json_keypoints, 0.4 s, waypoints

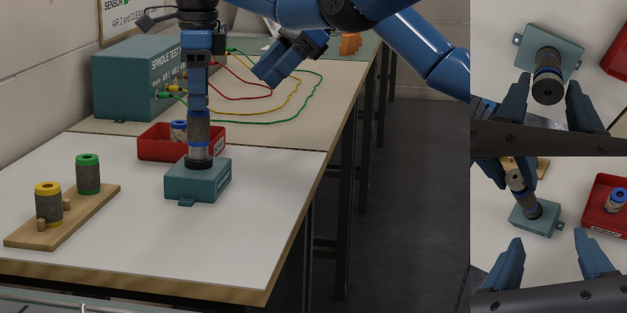R 429 -295 190, 67 22 -71, 31 -95 0, 62. L 541 -215 164, 0 0 -100, 2 -100 0, 45. Camera 410 1070 490, 5 -95 -32, -100 -5 0
{"right": {"points": [348.2, -321.9, 275.0, 415.9, -256.0, 190.2, 441.5, -334.3, 189.9]}, "left": {"points": [541.2, -214.5, 284.0, 541.8, -247.3, 164.1, 540.4, -181.9, 164.0]}}

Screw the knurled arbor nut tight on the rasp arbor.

{"right": {"points": [348.8, -322.2, 275.2, 415.5, -256.2, 189.8, 441.9, -334.2, 189.9]}, "left": {"points": [541.6, -214.7, 284.7, 567.4, -234.9, 164.8, 515.7, -195.0, 164.7]}}
